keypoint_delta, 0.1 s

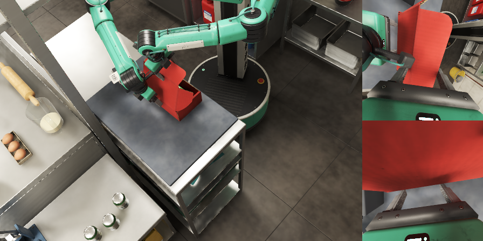R -296 1199 850, 19 96 20, 70 1 -71, 90. L -199 1050 878, 19 97 17, 68 -26 68, 74. Base. Camera 2161, -12 85 51, 99 14 0

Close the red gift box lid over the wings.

R501501500501500501501500501 L514530512495501495504497504 B500500500
